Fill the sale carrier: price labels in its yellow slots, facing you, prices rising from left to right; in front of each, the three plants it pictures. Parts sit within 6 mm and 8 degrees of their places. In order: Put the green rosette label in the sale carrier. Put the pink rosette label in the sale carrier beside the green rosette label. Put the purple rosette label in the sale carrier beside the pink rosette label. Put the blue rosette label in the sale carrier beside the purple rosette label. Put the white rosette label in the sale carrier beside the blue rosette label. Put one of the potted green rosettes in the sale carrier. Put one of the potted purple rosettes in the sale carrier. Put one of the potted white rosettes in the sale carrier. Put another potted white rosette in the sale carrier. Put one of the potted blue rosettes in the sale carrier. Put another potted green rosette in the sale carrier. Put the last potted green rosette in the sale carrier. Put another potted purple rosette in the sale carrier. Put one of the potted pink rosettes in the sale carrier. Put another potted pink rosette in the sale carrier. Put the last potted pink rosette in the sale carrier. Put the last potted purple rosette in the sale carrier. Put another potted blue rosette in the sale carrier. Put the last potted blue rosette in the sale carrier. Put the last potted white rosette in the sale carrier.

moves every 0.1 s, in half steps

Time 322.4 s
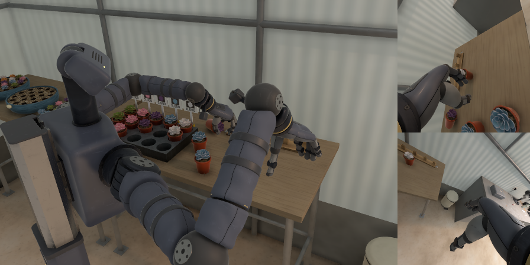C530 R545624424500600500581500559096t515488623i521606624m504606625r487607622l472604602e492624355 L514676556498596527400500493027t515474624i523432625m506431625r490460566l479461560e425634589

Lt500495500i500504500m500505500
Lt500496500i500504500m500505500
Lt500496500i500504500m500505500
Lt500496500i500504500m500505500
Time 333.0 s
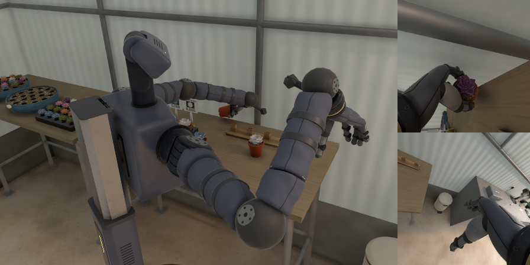C530 R578624439500600500585500553096t515488623i521606624m504606625r487607622l472604602e521624374 L530705663445577533476523406063t516493624i524414626m506416625r490459558l479460552e475649608

L495412487485512481500r500499498l500499499
L491418478479514479500e432446547
L492434467478516476500
L493452459478516476500r499498499l500499499
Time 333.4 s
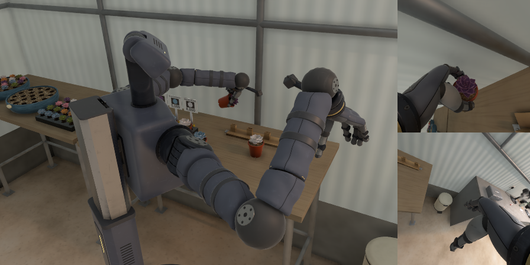C530 R578624439500600500585500553096t515488623i521606624m504606625r487607622l472604602e521624374 L530688658462588527469515406063t516493624i524414626m506416625r490458556l478459551e460638618

L493468454478516476500
L494482453478516476500
L493492454477516475500
L493496454477516475500
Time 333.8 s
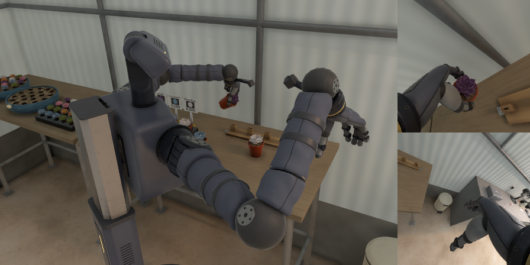C530 R578624439500600500585500553096t515488623i521606624m504606625r487607622l472604602e521624374 L529684648482597515459506409063t516493624i524414626m506416625r490457555l478458551e446638623

L491498455478516476500
L492500456478516476500
L492500456478516476500
L494498457478516476500e446502505
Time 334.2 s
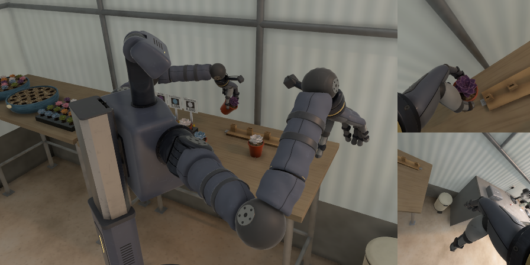C530 R578624439500600500585500553096t515488623i521606624m504606625r487607622l472604602e521624374 L528684637502600499448500414063t516493624i524414626m506416625r490457555l478458551e434640625

L492500456478516476500e445504502
L492500456478518476500e446506501
L493500454478518476500e447506499
L494500453477516475500e453506497
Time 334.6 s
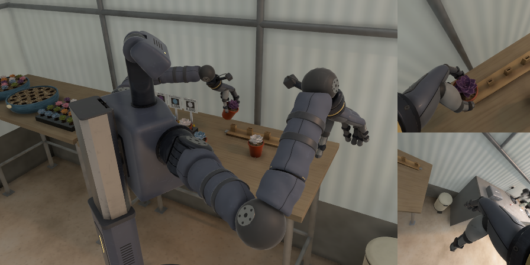C530 R578624439500600500585500553096t515488623i521606624m504606625r487607622l472604602e521624374 L527684626519597482437497422063t515493624i524414626m506416625r490457555l478458551e422641626

L493500450477516475500
L492502447478516476500
L492504443478516476500
L493510432478516476500
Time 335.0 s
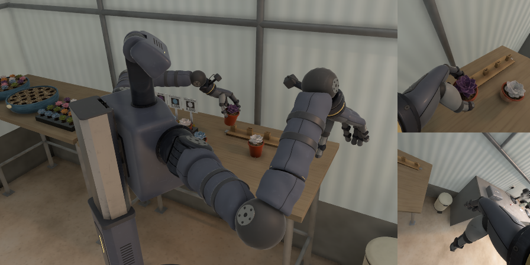C530 R578624439500600500585500553096t515488623i521606624m504606625r487607622l472604602e521624374 L526684613533587463427498431063t515493624i524414626m506416625r490457555l478458551e412642624

L494522426480516477500
L494548435486512484500
L497568452491506491500
L499560475495504496500
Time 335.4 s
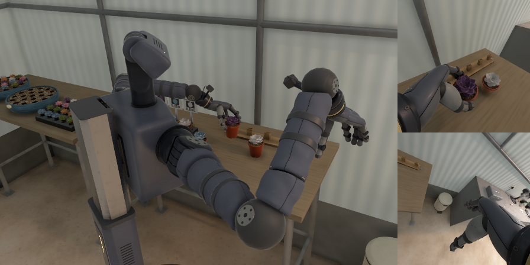C530 R578624439500600500585500553096t515488623i521606624m504606625r487607622l472604602e521624374 L526694599539577450422500438063t515493624i524414626m506416625r490457555l478458551e409647623

L499540493
L498518499
hold
hold
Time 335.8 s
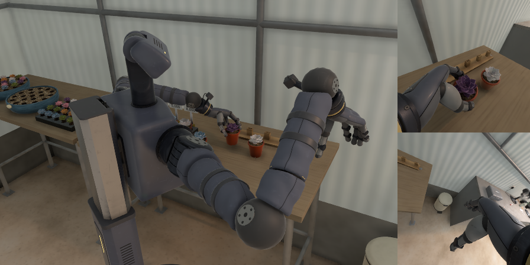C530 R578624439500600500585500553096t515488623i521606624m504606625r487607622l472604602e521624374 L525699598539577449421500439063t515493624i524414626m506416625r490457555l478458551e409649623

hold
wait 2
L499506502496500498500
L498514504495500497500
L498524504495500497500
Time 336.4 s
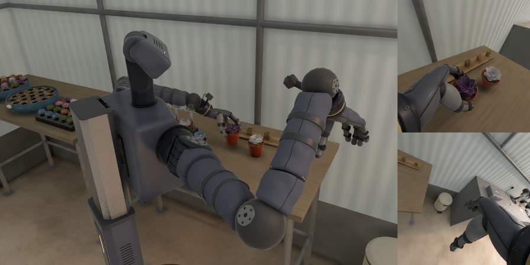C530 R578624439500600500585500553096t515488623i521606624m504606625r487607622l472604602e521624374 L525701598540575448421499439063t515493624i524414626m506416625r490457555l478458551e409649623

L498530504495500497500
L499526502
L498518499t501486499i499507500m500507499
Lt500495500i500502500m500502500
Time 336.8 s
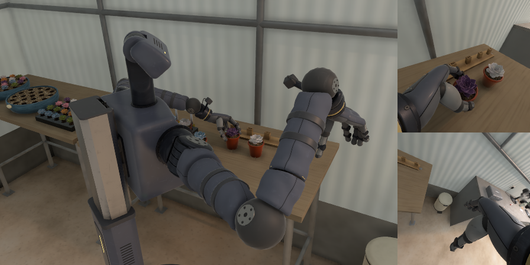C530 R578624439500600500585500553096t515488623i521606624m504606625r487607622l472604602e521624374 L525706598541573446421499439063t515493624i524414626m506416625r490457555l478458551e409651622

Lt500501500i500499500m500499500
L500502500t500502500i500498500m500498500
Lt500503500i500497500m500497500
Lt500504500i500496500m500496500
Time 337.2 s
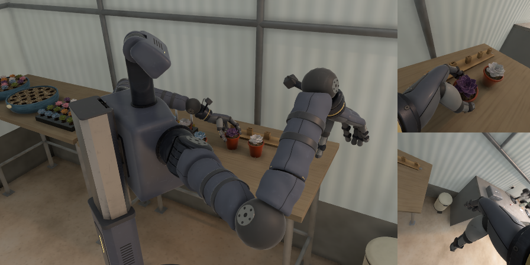C530 R578624439500600500585500553096t515488623i521606624m504606625r487607622l472604602e521624374 L525706598541574446421499439068t515496624i524412626m506414625r490457555l478458551e409651622

Lt500508500i500492500m500490500r500502504l500502503
Lt500506500i500494500r500501503l501503504
Lr500502507l500501504
L500498500r500501503l501501502
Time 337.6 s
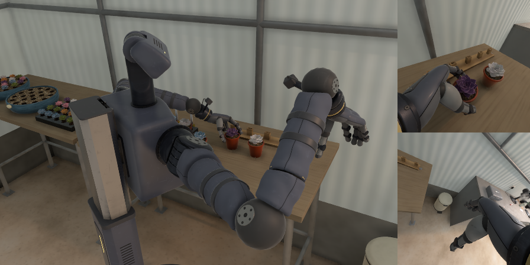C530 R578624439500600500585500553096t515488623i521606624m504606625r487607622l472604602e521624374 L525706598541574446421499439083t515503624i524405626m506404625r490458559l478460554e409651622

L500492500504502502500r501503504l500500502
L500486500508504502500r500501503
L501482498513508504500r500500504l500500502
L503480499522514506500r500500502e513482506
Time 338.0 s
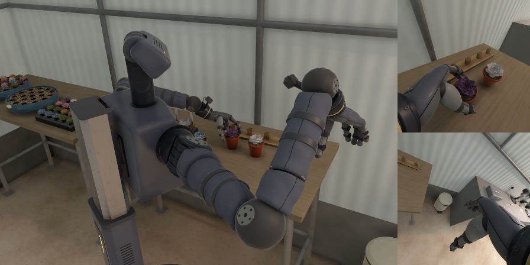C530 R578624439500600500585500553096t515488623i521606624m504606625r487607622l472604602e521624374 L525704599538578449419501441083t515503624i524404626m506404625r490460564l478460556e410650623

L504482497525516508500r500500502l501500502
L504486497527516509500r500500501
L502488496529518510500l500500502
L501490498529518510500l500500501
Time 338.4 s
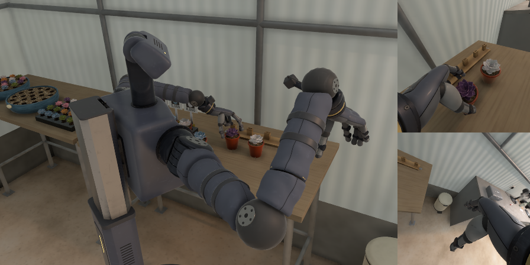C530 R578624439500600500585500553096t515488623i521606624m504606625r487607622l472604602e521624374 L525701598526589463412507453083t515503624i524404626m506404625r490460566l479460558e413647624

L502492496527518509500
L502494496527518509500l501501501
L502496496529518510500
L504498497529518510500
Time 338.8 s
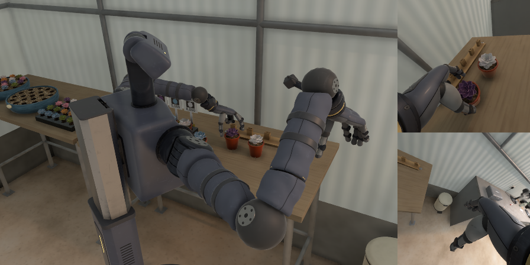C530 R578624439500600500585500553096t515488623i521606624m504606625r487607622l472604602e521624374 L525700598516597480406509468083t515503624i524404626m506404625r490460566l479461560e418646625

L502500496527518509500
L503502495527518509500
L503504495529518510500
L502504496530518508500
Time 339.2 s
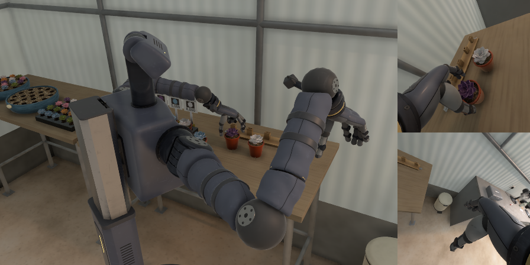C530 R578624439500600500585500553096t515488623i521606624m504606625r487607622l472604602e521624374 L526700598507600500402507483083t515503624i524404626m506404625r490460566l479461560e423646625

L500506496527518509500e524494501
L500510496527518509500
L502512496527516509500
L502514496523514507500
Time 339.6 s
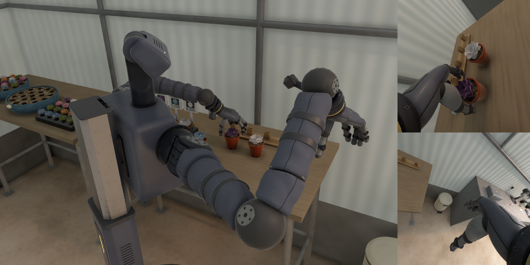C530 R578624439500600500585500553096t515488623i521606624m504606625r487607622l472604602e521624374 L526702598502598520400503498083t515503624i524404626m506404625r490460566l479461560e429645625

L501516498515510505500
L498518499507506504500
L498512499
hold
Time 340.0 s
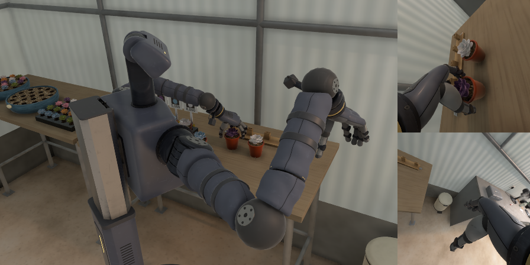C530 R578624439500600500585500553096t515488623i521606624m504606625r487607622l472604602e521624374 L526705598501596527400500503083t515503624i524404626m506404625r490460566l479461560e431646625

L500500500501500498500
Lt500495500i499503500m500504500
L500500500i499504500m500505500
Lt500495500i500504500m500505500
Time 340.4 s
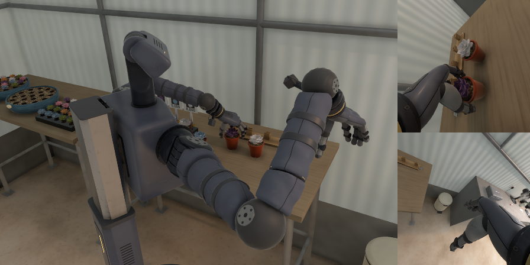C530 R578624439500600500585500553096t515488623i521606624m504606625r487607622l472604602e521624374 L526705598502596528400501504077t515499624i524407626m506407625r490460566l479461560e431646625

Lt500495500i500504500m500505500
Lt500495500i500504500m500505500
L500500500t500495500i500504500m500505500
Lt500499500i500504500m500505500
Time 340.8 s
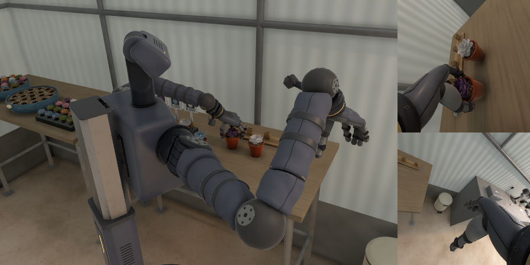C530 R578624439500600500585500553096t515488623i521606624m504606625r487607622l472604602e521624374 L526706598502596528400501503067t515494624i524412626m506413625r490460566l479461560e431647625

Lt500501500i500504500m501500500
Li500504500
Li500504500m500499500
Lt500498500i500500499m500501500
Lt500492500i500501500m499503500r500500499l500499499
Lt500487500i500504500m500506499r500500497l500500497
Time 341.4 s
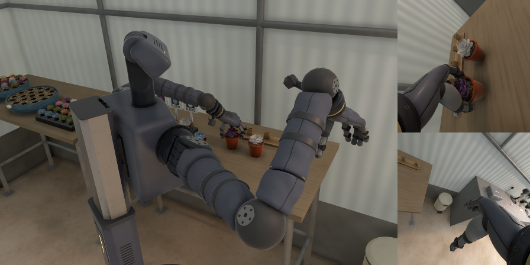C530 R578624439500600500585500553096t515488623i521606624m504606625r487607622l472604602e521624374 L526706598502596528400501503065t515494624i524415625m506413625r490460566l479461559e431647625

Lt500486500i499506500m500507499l501500497
Li499507500r500500497l501500497
L500500500t501487499i499508499m500508499r500500497l501499497
Li499508500r500500497
Lr500500497l500500498
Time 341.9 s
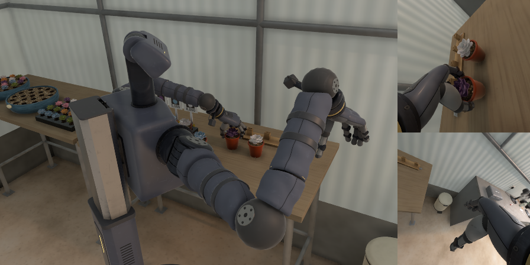C530 R578624439500600500585500553096t515488623i521606624m504606625r487607622l472604602e521624374 L526706598502596528400501503062t515493624i524416625m506415625r490460561l479460555e431647625

L500500500r500500497l500500498
L500502500
Lr500499498l500499498
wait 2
L500490500r499499499l500499499
